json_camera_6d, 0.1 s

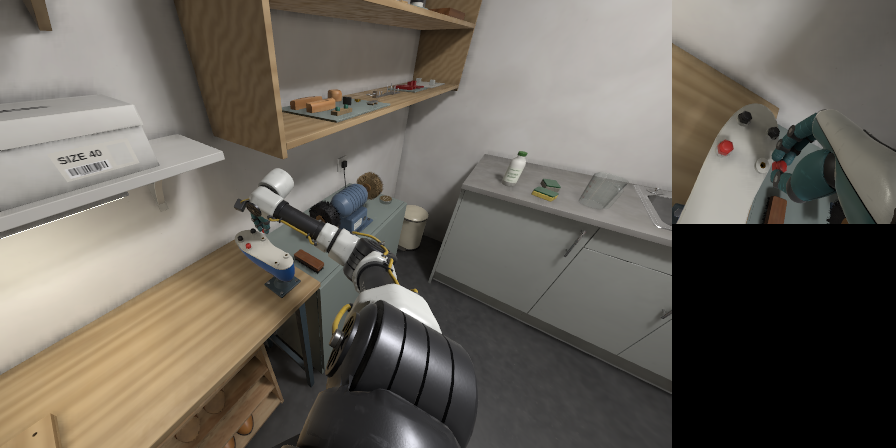R -241 16 791, -1 80 60, -70 -43 57, 9, tips 14 35 124, 23 57 124, 6 61 125, -10 43 56, -22 42 51. Base. Camera 1535, 0 -80 -60
{"arm": {"position": [-0.241, 0.016, 0.791], "rotation": [-0.709, 0.419, -0.567, -0.705, -0.428, 0.566], "gripper": 0.009, "thumb": [0.014, 0.035, 0.124], "index": [0.023, 0.057, 0.124], "middle": [0.006, 0.061, 0.125], "ring": [-0.010, 0.043, 0.056], "little": [-0.022, 0.042, 0.051]}, "base": [0.000, 0.000, 0.000]}

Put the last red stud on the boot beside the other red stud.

{"arm": {"position": [-0.246, 0.022, 0.793], "rotation": [-0.583, 0.483, -0.653, -0.812, -0.352, 0.465], "gripper": 0.000, "thumb": [0.014, 0.043, 0.122], "index": [0.023, 0.054, 0.124], "middle": [0.006, 0.055, 0.123], "ring": [-0.010, 0.043, 0.056], "little": [-0.021, 0.041, 0.051]}, "base": [0.000, 0.000, 0.000]}
